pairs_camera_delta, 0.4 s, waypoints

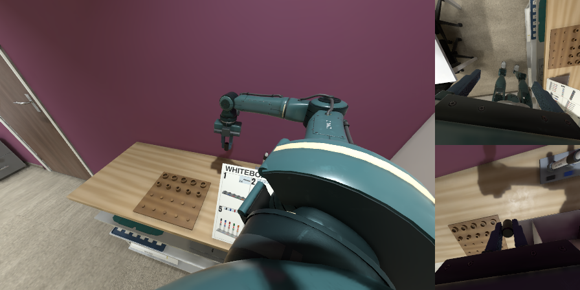R 43 3 673, -1 81 59, 96 17 -21, 21. L -372 136 132, 0 81 59, 61 -47 64, 110. Base. Head -52 36. Camera 631, 0 -81 -59

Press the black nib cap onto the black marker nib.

R: position x=+115 y=-19 z=+17 rotation rx=-0.1 ry=+0.3 rz=-0.4 grip=-10 | L: position x=+0 y=+0 z=+0 | base forward=+0 left=+0 turn_left=+0.0
